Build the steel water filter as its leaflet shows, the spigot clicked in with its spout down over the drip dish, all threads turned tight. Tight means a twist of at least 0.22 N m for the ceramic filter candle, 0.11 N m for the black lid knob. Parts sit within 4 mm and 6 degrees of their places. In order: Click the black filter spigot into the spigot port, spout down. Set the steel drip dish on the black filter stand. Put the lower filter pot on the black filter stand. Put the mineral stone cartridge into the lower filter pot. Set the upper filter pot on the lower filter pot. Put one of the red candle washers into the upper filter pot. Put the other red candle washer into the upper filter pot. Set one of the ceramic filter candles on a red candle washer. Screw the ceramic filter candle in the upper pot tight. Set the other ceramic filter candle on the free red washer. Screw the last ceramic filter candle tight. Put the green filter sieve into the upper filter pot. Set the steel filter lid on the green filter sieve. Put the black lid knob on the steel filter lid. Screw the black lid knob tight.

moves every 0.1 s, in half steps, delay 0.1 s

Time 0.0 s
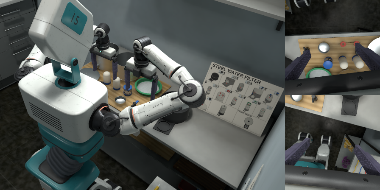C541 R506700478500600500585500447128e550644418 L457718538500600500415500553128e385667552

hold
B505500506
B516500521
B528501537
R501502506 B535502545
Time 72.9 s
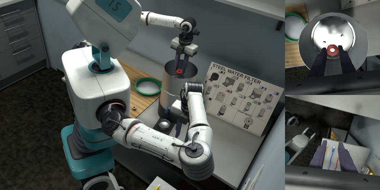C541 R552713424500600500584500446033e543644350 L561703527499600500579501438032e492642558

L545584483498486498500
L533564489500490498500
L520544494500494498500
L509522498
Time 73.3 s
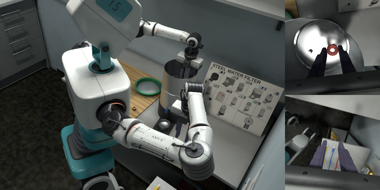C541 R552713424500600500584500446033e543644350 L569719524499600500584501446032e500651552

hold
hold
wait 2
L500502500
L500506500
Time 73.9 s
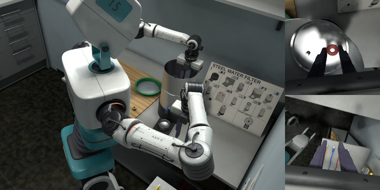C541 R552713424500600500584500446033e543644350 L570721523500600499584500446032e500653552

L500510500
L500512500
L500510500
L500510500
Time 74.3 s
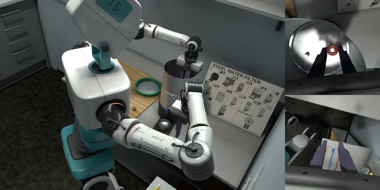C541 R552713424500600500584500445033e543644350 L570723523500600499584500446032e500653552

L500510500
L500510500
L500510500
L500510500
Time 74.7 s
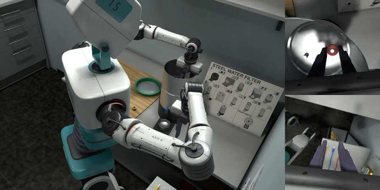C541 R552713424500600500584500445033e543644350 L570725523500600499584500446032e500654552

L500508500
L500506500
L500504500
hold
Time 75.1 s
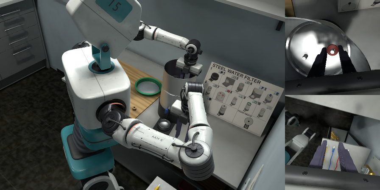C541 R552713424500600500584500445033e543644350 L570727523500600499584500446032e500655552

hold
L500500500500500500510
hold
hold
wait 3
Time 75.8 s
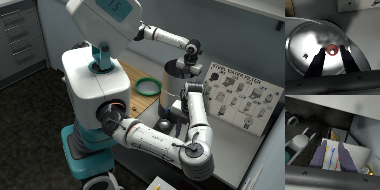C541 R552713424500600500584500446033e543644350 L570727523500600499584500446042e500655552

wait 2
L491476504500498500505
L482448506500496500500
L476422509500494500500
L469408512500492500500
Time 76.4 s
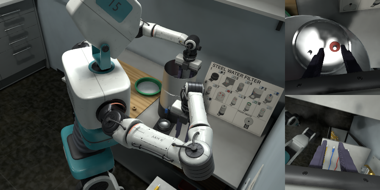C541 R552713424500600500584500446033e543644350 L567719524500600500586500448047e499653554

L465400513500492502500
L463400513500492502500e469446510
L458416514500490502500
L450438516500488502500
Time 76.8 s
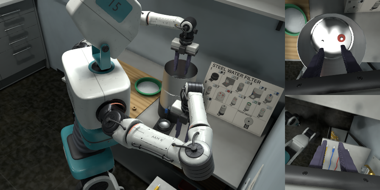C541 R552713424500600500584500445033e543644350 L559697527500600499589499454047e492642558

L433466525500486500500
L413488533500480500500
L400498536500478502500
L398502536500478502500
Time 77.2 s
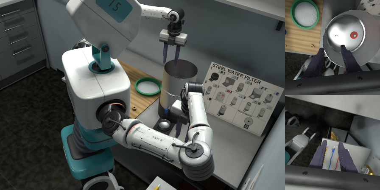C541 R552713424500600500584500446033e543644349 L543691533501600500594499466047e479637567

L403508533502478502500
L409520532501478504500
L414540531499480504500
L416558531500482502500
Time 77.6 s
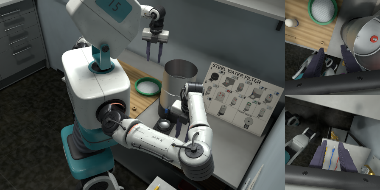C541 R552713424500600500584500445033e543644349 L519695541501600500599499484047e456642579

L416566531500480502500
L416564529500480502500
L416564529500482502500
L416566529500482502500
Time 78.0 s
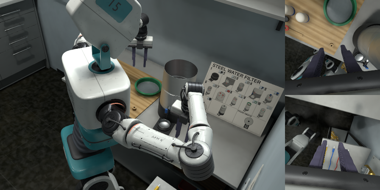C541 R552713424500600500584500446033e543644349 L503708547501600500600499497047e441650584

L416566529500480502500
L416564529500480502500
L416562529502482502500
L416564529502482500500
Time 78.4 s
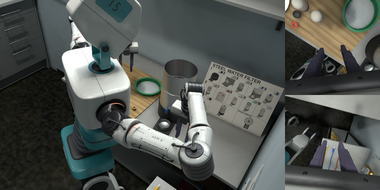C541 R552713424500600500584500446033e543644349 L484723554500600500599500512047e418662583

L414564529500482500500e389552446
L414564531500482502500e393546436
L418564532502480502500e407542429
L416564529502480502500e411532420
